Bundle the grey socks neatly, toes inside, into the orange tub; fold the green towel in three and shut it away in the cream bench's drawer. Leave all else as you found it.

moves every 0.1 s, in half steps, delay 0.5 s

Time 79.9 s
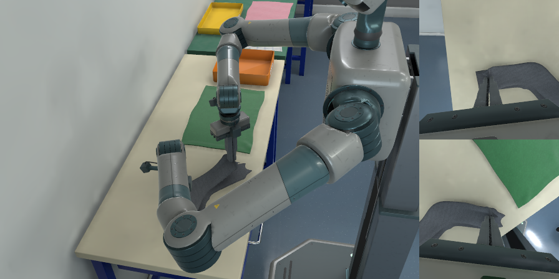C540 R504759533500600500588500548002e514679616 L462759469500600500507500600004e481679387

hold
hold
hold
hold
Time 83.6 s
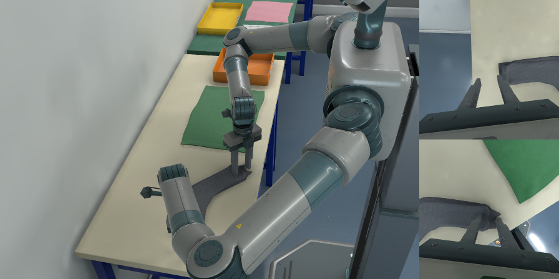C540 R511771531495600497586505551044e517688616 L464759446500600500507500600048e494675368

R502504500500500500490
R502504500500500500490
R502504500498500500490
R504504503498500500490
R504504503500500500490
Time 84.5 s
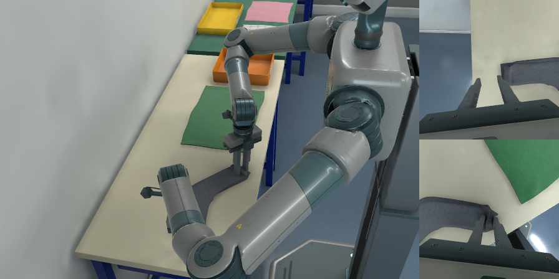C540 R511771531494600497585506552025e518689616 L464759446500600500507500600048e494675368

R506504503500500498492
R506504503500500498492
hold
hold
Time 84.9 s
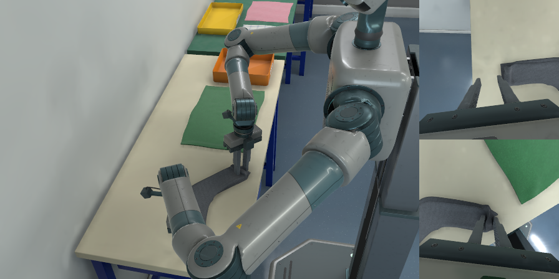C540 R511771531494600497585507552017e518689616 L464759446500600500507500600048e494675368

hold
hold
hold
hold
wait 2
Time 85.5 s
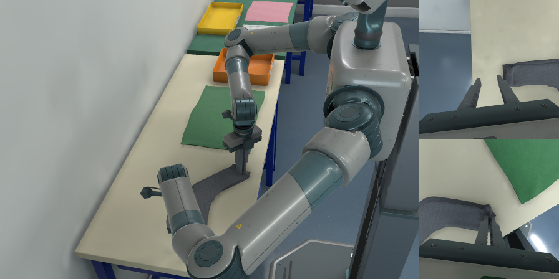C540 R511771531494600496585507552007e518689616 L464759446500600500507500600048e494675368

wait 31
R504504503
hold
hold
R506502503
hold
hold
R497474495503498496500
R488448486505496493500
R473426474507492491495
R465424465508488489500e447436450
R448428454508484489500e443434435
R435440444507480491500
R425458434507476491500
R419480430507472491500
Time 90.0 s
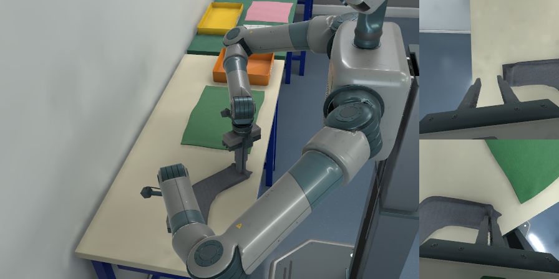C540 R510767530496600498585505553006e516686615 L464759446500600500507500600048e494675368

R418506427507470491500
R421528432507470493500
R435544444507476495500
R450552456504484499500
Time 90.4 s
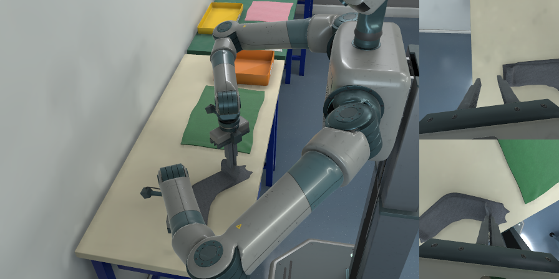C540 R501755522503600502580497560004e506675604 L464759446500600500507500600048e494675368

R462556468
R475554478
R485538490
R495518495
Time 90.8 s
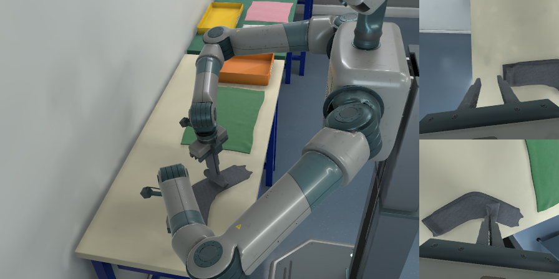C540 R486755509509599508568488573004e498673586 L464759446500600500507500600048e494675368

hold
hold
hold
hold
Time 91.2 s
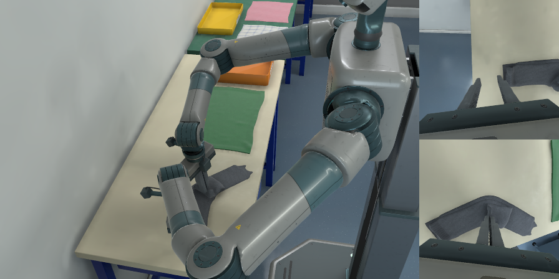C540 R478764502510599511562485577004e496678574 L464759446500600500507500600048e494675368

hold
R501498504
hold
R501498504500498500500
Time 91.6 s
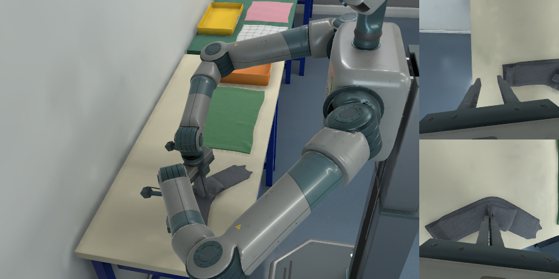C540 R477767502509599511562486577004e497679573 L464759446500600500507500600048e494675368

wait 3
R499498496500500500531
R495494491
R492478487495500503500
R493460491493502505500
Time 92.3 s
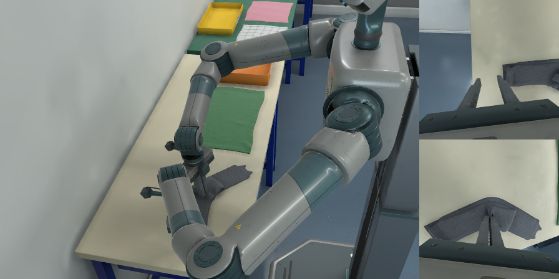C540 R477767502509599511562486577004e497679574 L464759446500600500507500600048e494675368

R499438506489504508500
R506430529488508510500
R520440572491518509500
R533460608493526505500
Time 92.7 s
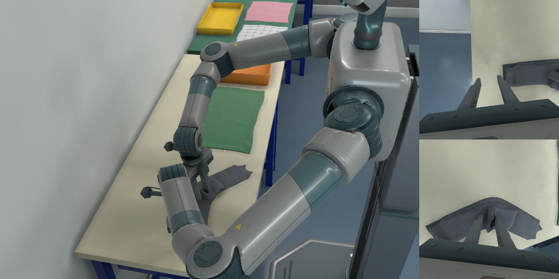C540 R477766501509599511562486577035e496679573 L464759446500600500507500600048e494675368

R541474633495532503500
R544480640498534502500
R546482640498536502500
R546482640500534502500
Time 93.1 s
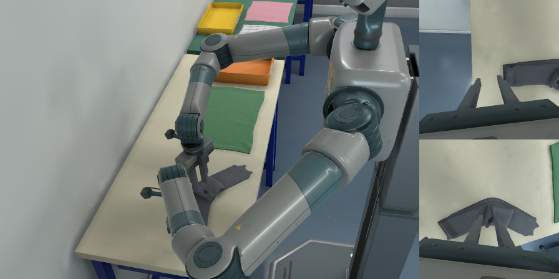C540 R476756503503600505565494576035e497674579 L464759446500600500507500600048e494675368

R544484642500534502500
R540484639500536500500e592482620
R534486628498544500500e590480604
R526488615500554500500e583488585
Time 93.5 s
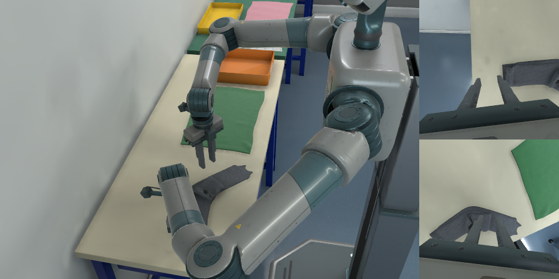C540 R483751526501600501578498562035e504671602 L464759446500600500507500600048e494675368

R516492601500564500500e575492569
R511494594500570498500 L504498503
R505496590500574498500 L506498513
R503496589502574500500 L510498530500502500500
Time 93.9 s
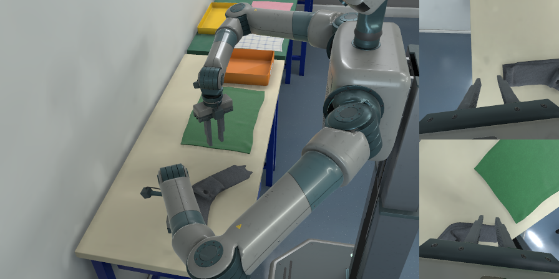C540 R490749550500600500590500544035e519669626 L464759446500600500507500600048e494675368

R503496589502574500500 L515498551500504500500
R505496590500574500500 L519498567
R505496590500574500500 L520498574500504500500
R506496584500570500500 L520498572500506500500e461512557
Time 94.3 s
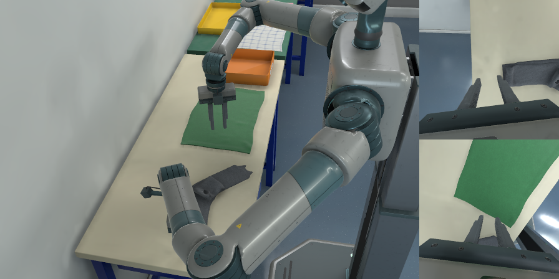C540 R493747568500600499600500506035e534667640 L465759446500600500507500600048e494675368

R504496557502548500500 L515498551e472506542
hold
R501498506
hold
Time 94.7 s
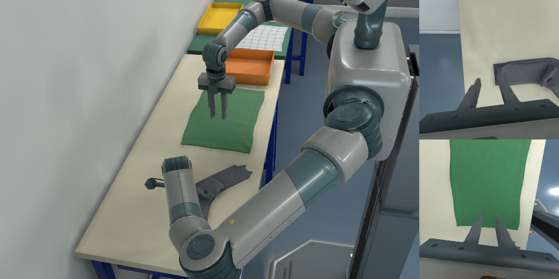C540 R493747584500600500592500461035e546666648 L467759455500600500508500600048e490677374

R502498498500500500500
hold
hold
R515502456500474500500
